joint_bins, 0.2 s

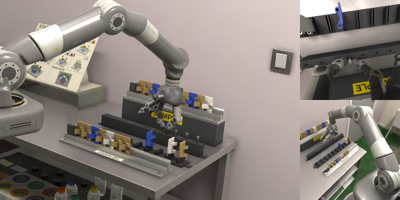R joints 10 61 13 63 -27 66 -109, 764 -23 87, 0 7 -100, -3 100 7, 10, tips 0 -18 176, 30 125 157, 0 16 178, -30 124 157. Torso joints 865. Base. Camera -623 -1369 775, 66 69 -29, 74 -67 8

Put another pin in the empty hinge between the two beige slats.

128 128 128 128 128 128 128 0 128 129 128 128 128 128 128 127 128 128 128 128 128 128 128 128
